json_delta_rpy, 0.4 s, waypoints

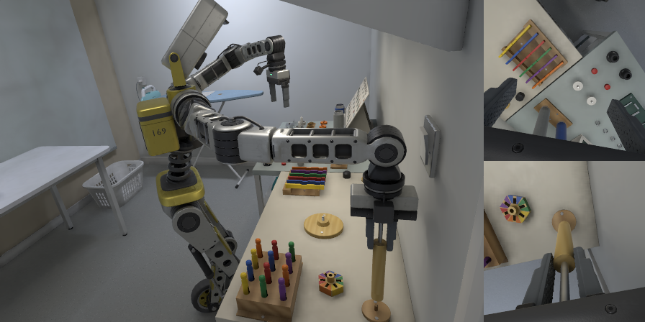R 298 -709 196, 0 -1 -100, 81 -59 0, 24. L 403 -10 338, 0 0 -100, 0 100 0, 110. Base. Camera -61 -1116 628, 22 89 -40, 94 -30 -13

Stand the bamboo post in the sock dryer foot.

{"right": {"position": {"x": 26.5, "y": 142.1, "z": 21.9}, "rotation": {"roll": 0.0, "pitch": 0.1, "yaw": 0.0}, "grip": 0.00}}
